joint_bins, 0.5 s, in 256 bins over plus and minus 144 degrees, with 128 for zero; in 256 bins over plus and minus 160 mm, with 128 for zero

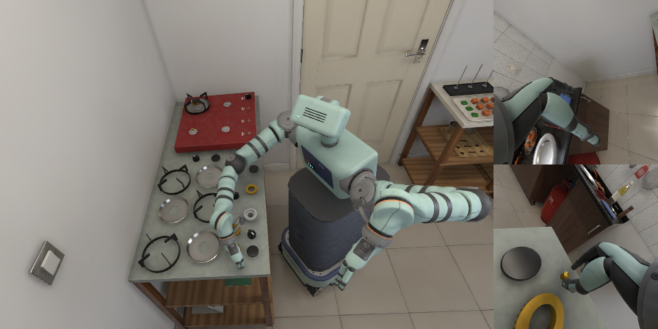R joints 89 20 -61 61 -110 70 131, 586 103 28, 0 0 -100, 14 99 0, 13, tips 13 21 104, 13 58 105, 5 36 62. L joints 62 134 -19 106 144 -94 59, 400 428 384, 0 0 -100, -97 -25 0, 81, tips 13 10 103, 18 -89 104, 3 -90 105. Torso joints 154. Base. Camera 715 585 1118, -28 -62 -73, -86 50 -9

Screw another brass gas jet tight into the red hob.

127 128 128 128 128 127 128 0 128 134 128 129 121 128 128 128 128 128 128 128 128 128 128 128 255 128 128 128 128 128 128 128 128 128 128 128 128 128
